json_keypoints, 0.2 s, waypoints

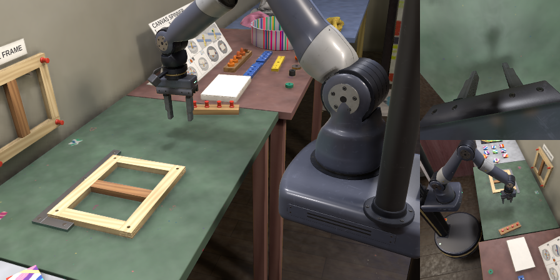R 562 -57 77, -2 0 -100, 98 17 -2, 53. Base. Camera -142 884 615, 48 -74 -47, -85 -52 -5
{"arm": {"points": [564.8, -57.5, 197.5, 526.5, -63.8, 78.2, 598.4, -51.2, 76.7]}, "base": [0.0, 0.0, 0.000]}

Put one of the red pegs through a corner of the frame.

{"arm": {"points": [607.9, -168.3, 196.2, 569.1, -175.1, 77.1, 641.0, -162.6, 75.3]}, "base": [-0.2, -0.2, 0.000]}
